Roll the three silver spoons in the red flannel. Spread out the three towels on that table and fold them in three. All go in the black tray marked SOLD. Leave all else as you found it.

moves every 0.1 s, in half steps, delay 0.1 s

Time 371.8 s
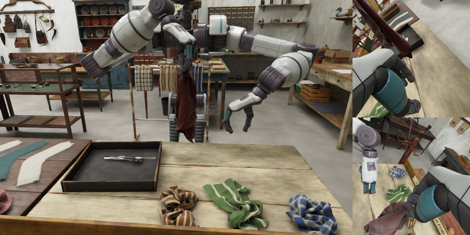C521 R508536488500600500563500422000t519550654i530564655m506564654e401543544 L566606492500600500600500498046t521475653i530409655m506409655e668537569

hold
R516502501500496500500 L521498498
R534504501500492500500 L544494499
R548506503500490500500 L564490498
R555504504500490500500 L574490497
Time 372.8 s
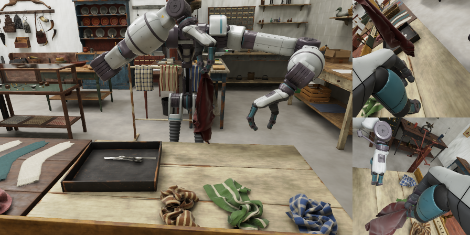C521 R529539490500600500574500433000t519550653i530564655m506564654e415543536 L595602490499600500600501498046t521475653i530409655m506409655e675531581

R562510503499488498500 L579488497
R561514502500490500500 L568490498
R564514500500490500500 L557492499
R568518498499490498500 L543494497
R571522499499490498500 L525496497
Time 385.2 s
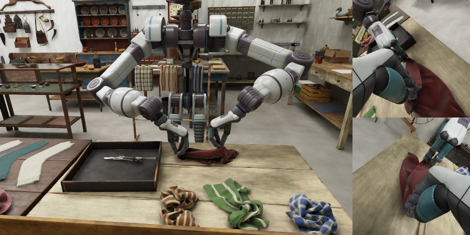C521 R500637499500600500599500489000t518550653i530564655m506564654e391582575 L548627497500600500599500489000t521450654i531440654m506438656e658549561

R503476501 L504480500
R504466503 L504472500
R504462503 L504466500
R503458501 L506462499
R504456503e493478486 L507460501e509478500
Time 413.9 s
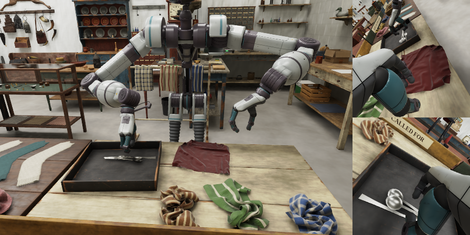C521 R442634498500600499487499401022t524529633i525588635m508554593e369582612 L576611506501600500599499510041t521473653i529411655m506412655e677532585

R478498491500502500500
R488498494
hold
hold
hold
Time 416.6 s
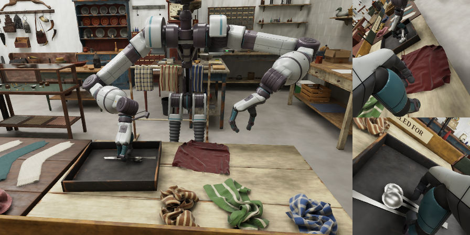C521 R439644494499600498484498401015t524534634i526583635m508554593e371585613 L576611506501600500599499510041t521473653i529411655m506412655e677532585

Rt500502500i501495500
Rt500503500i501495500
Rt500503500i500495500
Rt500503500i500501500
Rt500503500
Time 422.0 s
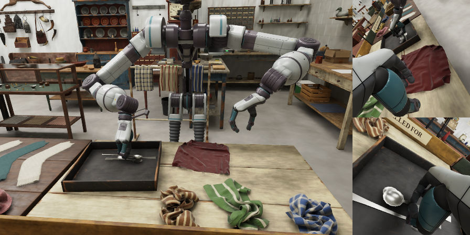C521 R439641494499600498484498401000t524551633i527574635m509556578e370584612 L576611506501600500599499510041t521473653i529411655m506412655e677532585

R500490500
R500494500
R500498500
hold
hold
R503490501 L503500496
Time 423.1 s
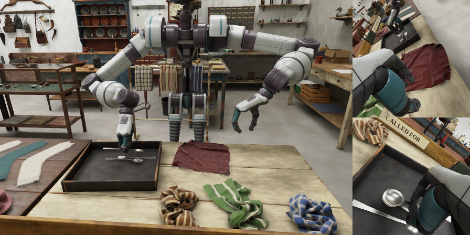C521 R441633495499600498484497401000t524551633i527574635m509556578e370583611 L578611504500600500600500509041t521473653i529411655m506412655e677532585

R515476499e502496486 L520500486500502500500
R517484498e504498485 L520500486500502500500
R522492500 L520500486500504500500
R530498501 L520500486
R536500500500502500500 L522500485500502500500
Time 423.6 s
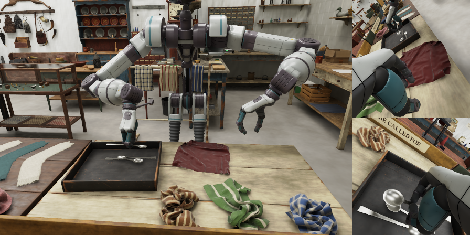C521 R446628495500600498484498401000t524551633i527574635m509556578e371583607 L584611500500600500600500506041t521473653i529411655m506412655e676533585

R542500500 L520500486
R552502501500502500500 L519500489500502500500
R559500502500504500500 L519500489
R565500502500504500500e543528466 L518500487499502498500
R570500502501504502500e547528464 L516500488499502498500
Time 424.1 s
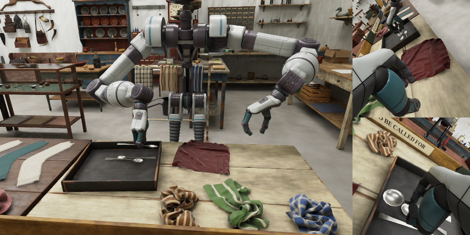C521 R459628495500600498481498402000t524551633i527574635m509556578e379590602 L589611497500600500600500505041t521473653i529411655m506412655e676533585

R574500502500504500500e553530463 L514500491500502500500
R579502502500504500500e559532465 L510500493
R579502502500504500500e562532463 L506502495
R581500503500504500500e567530463
R581502503500506500500e569528464 L502500499
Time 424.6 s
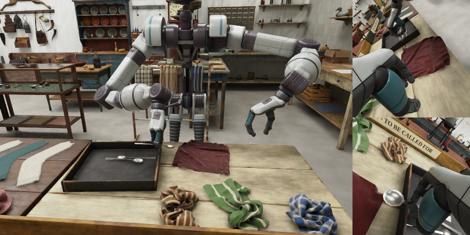C521 R480629495500600498478498403000t524551633i527574635m509556578e394598592 L592611494500600500600500504041t521473653i529411655m506412655e676533584

R581500503e570526466
R581502503499504503500e571524468
R580504504500504500500e569520469
R576502501500504500500e567516472
R572502503500504500500e566516475
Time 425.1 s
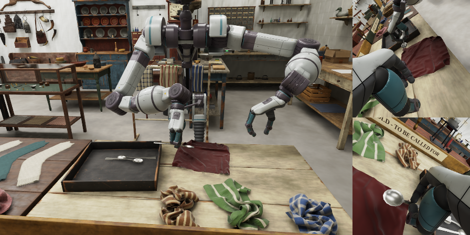C521 R502629495499600498473498404000t524551633i527574635m509556578e412605583 L592611494500600500600500504041t521473653i529411655m506412655e676533584

R568500503500504500500e562512477
R563504503500504500500e557510481
R556502502e552508484
R550504502500502500500e545508487
R541504502e536506491
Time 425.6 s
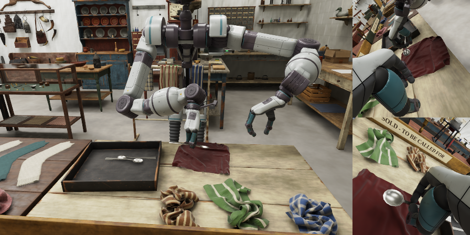C521 R519630496499600498470498405000t524551633i527574635m509556578e429608577 L592611494500600500600500504041t521473653i529411655m506412655e676533584

R532504502i500498500e528504493
R525506501e522502496
R521514501e518504500
R521518501e514504502
R519524502
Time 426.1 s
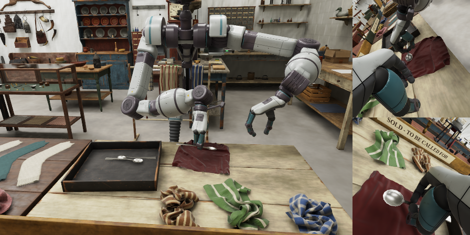C521 R527633496499600498470498405000t524551633i527574635m509556578e436609575 L592611494500600500600500504041t521473653i529411655m506412655e676533584

R516526501
R513526500
R512522501
R507518501
R504510500
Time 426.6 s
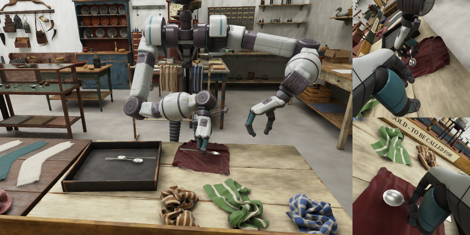C521 R531639496499600498470498405000t524551633i527574635m509556578e440611576 L592611494500600500600500504041t521473653i529411655m506412655e676533584

hold
hold
hold
R500504500
R500508500
R501512502
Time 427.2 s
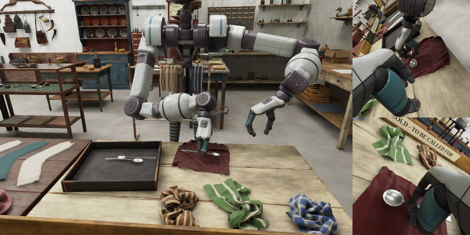C521 R531641496499600498470498405000t524551633i527574635m509556578e440611577 L592611494500600500600500504041t521473653i529411655m506412655e676533584

R500512500
R500514500
R498516501
R499516503
R500514500e496500500
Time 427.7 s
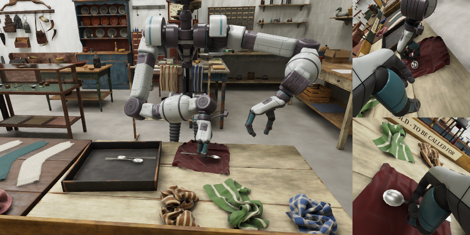C521 R531644496499600498470498405000t524551633i527574635m509556578e440612578 L592611494500600500600500504041t521473653i529411655m506412655e676533584

R502512499
R500508500
hold
hold
R500500500
hold
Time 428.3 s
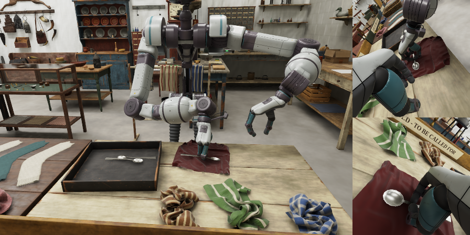C521 R531647496499600498470498405000t524551633i527574635m509556578e440612578 L592611494500600500600500504041t521473653i529411655m506412655e676533584

hold
Rt500501500i500499500
Rt500499500i500501500
hold
Rt500499500i500502500
Rt500498500
Rt500494500i499503500m500499504
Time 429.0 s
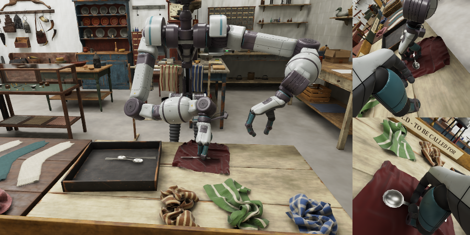C521 R531647496499600498470498405000t524550633i527574635m509556578e440612578 L592611494500600500600500504041t521473653i529411655m506412655e676533584

Rt500489500i499506500m500498508
Rm500499510
Ri500502500m500499509
Rt500497500i500499500m500500507
hold
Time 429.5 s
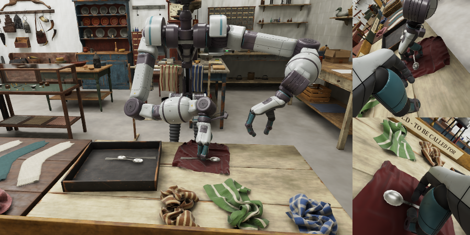C521 R531647496499600498470498405008t524539633i526581635m509554588e440612578 L592611494500600500600500504041t521473653i529411655m506412655e676533584

Rm500501502
Rm500501501
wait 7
R497492499
R497482499
R497468499
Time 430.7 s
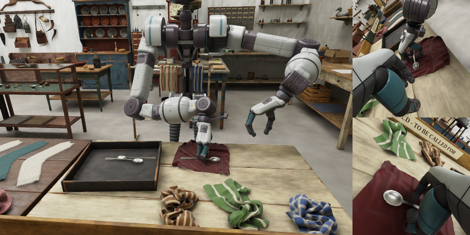C521 R531646496499600498470498405009t524537633i526579635m509555593e440612578 L592611494500600500600500504041t521473653i529411655m506412655e676533584

R496460500
R493454499e495488485
R493454499e494488483
R490462498e496490487
R488474499e495494494
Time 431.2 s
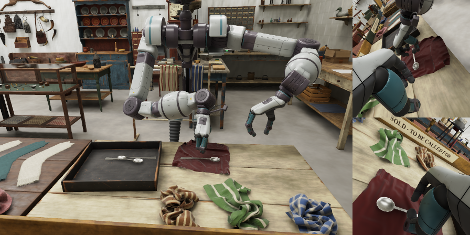C521 R530635496499600498470497405009t524537633i526579635m509555593e439610575 L592611494500600500600500504041t521473653i529411655m506412655e676533584

R484482499e488494497
R478490500
R466496499
R456496497500498500500
R443496497
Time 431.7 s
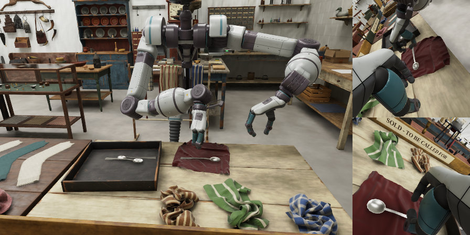C521 R524631496499600498470498405009t524537633i526579635m509555593e434609575 L592611494500600500600500504041t521473653i529411655m506412655e676533584

R435496498500498500500e439490516
R428496497500496500500e431486518
R420494496500496500500e426484522
R413498495500496500500e425482528
R411498496500496500500e422480531
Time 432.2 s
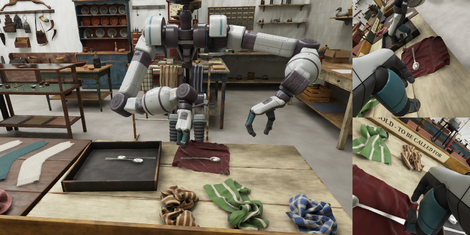C521 R506630495499600497472497404009t524537633i526579635m509555593e418606580 L592611494500600500600500504041t521473653i529411655m506412655e676533584

R409496495500496500500e423476533
R407498496500496500500e422474536
R405498497500496500500e424470539
R408500498502496499500e426468540
R411496494e432466538
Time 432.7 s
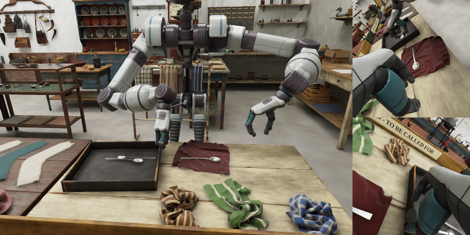C521 R484629495499600497476497403009t524537633i526579635m509555593e397599590 L592611494500600500600500504041t521473653i529411655m506412655e676533584

R413498495500498500500e436466538
R419498497500496500500
R426498498
R433500499500498500500
R441500498500498500500
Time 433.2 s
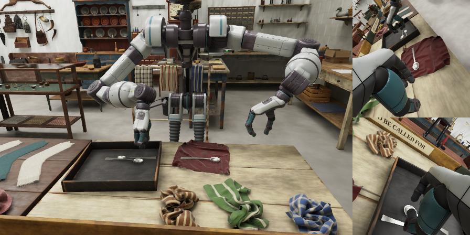C521 R458628494499600498479498402009t524537633i526579635m509555593e380590600 L592611494500600500600500504041t521473653i529411655m506412655e676533584

R452500497
R461500497
R470506499e479482512
R476512501
R479518499
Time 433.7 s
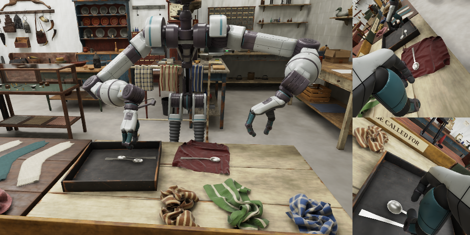C521 R446629494499600498480498402009t524537633i526579635m509555593e373585606 L592611494500600500600500504041t521473653i529411655m506412655e676533584

R481524498
R484528499
R487528500
R488524499
R489518501
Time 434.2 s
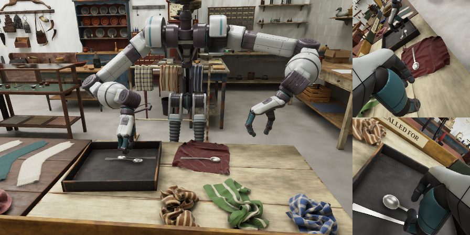C521 R441635493499600498480498402009t524537633i526579635m509555593e371584609 L592611494500600500600500504041t521473653i529411655m506412655e676533584

R494510501
hold
hold
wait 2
R500506500
R499510498
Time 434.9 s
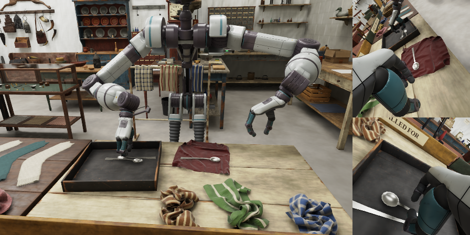C521 R440638493499600498480498402009t524537633i526579635m509555593e371585610 L592611494500600500600500504041t521473653i529411655m506412655e676533584

R499514498
R499516498
R499518498
R501518497
R501518497
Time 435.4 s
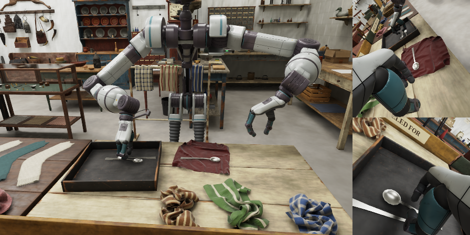C521 R439641493499600498480498402009t524537633i526579635m509555593e372586611 L592611494500600500600500504041t521473653i529411655m506412655e676533584

R499518498
R499514498
R499512498
hold
hold
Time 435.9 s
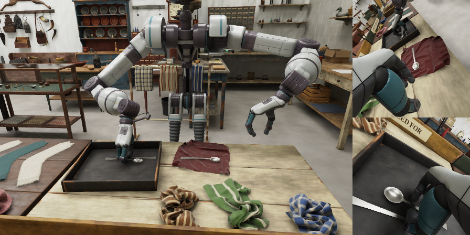C521 R439646492499600498480498402009t524537633i526579635m509555593e373588611 L592611494500600500600500504041t521473653i529411655m506412655e676533584

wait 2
Rt500501500i500498500
Rt500505500i501495500
hold
Ri501495500
Rt500502500i500495500
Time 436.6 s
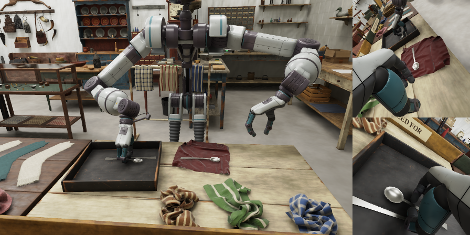C521 R439646492499600498480498402003t524542633i527575635m509555593e373588611 L592611494500600500600500504041t521473653i529411655m506412655e676533584

Rt500502500i500495500
Rt500503500i500495500
Rt500504500i501495500
Rt500504500i501495500
Rt500501499i500498499
